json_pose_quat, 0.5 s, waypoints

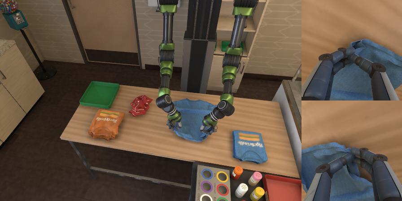R 586 -99 61, 7 3 -100, -23 -97 -4, 0, tips 0 -4 141, 12 6 144, -12 7 144. L 588 110 66, 8 -5 -100, 30 -95 7, 0, tips 0 0 139, 12 -1 143, -12 -2 143. Base. Camera 1380 -18 1190, -66 -19 -73, -22 97 -6
{"right": {"position": [0.586, -0.099, 0.061], "rotation": [0.018, -0.993, 0.116, -0.032], "gripper": 0.000, "thumb": [0.000, -0.004, 0.141], "index": [0.012, 0.006, 0.144], "middle": [-0.012, 0.007, 0.144]}, "left": {"position": [0.588, 0.110, 0.066], "rotation": [0.033, 0.987, 0.154, 0.033], "gripper": 0.000, "thumb": [0.000, 0.000, 0.139], "index": [0.012, -0.001, 0.143], "middle": [-0.012, -0.002, 0.143]}, "base": [0.000, 0.000, 0.000]}

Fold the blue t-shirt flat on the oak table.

{"right": {"position": [0.599, -0.110, 0.065], "rotation": [0.040, -0.992, 0.108, -0.047], "thumb": [0.000, 0.017, 0.128], "index": [0.012, -0.011, 0.135], "middle": [-0.012, -0.012, 0.135]}, "left": {"position": [0.601, 0.125, 0.070], "rotation": [0.072, 0.987, 0.134, 0.043], "thumb": [0.000, -0.017, 0.128], "index": [0.012, 0.014, 0.135], "middle": [-0.012, 0.014, 0.134]}}
